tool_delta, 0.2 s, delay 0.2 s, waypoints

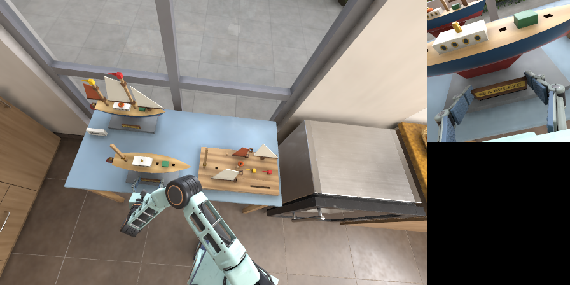R -249 1055 252, 6 55 83, 100 0 -7, 109. Base. Camera 1076, 8 91 42, 100 -8 0

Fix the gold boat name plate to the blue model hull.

R490499507500501500491 B500500500
